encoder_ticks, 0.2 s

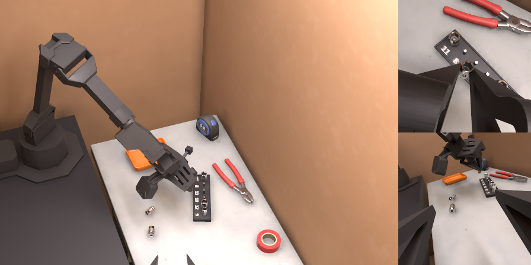R joints 61 22 137 170 63 0, 261 -40 916, 34 94 -10, 94 -33 7, 66. L joints 50 16 113 -46 46 -86, 407 218 876, 54 16 -83, 23 -97 -4, 11. Camera -40 -870 2215, 28 65 -70, 93 -36 3
2744,2293,3612,3983,2770,2045,66,2620,2225,3338,1529,2576,1068,11

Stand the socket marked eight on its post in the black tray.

2744,2293,3612,3983,2770,2045,66,2601,2197,3437,1264,2466,1222,1
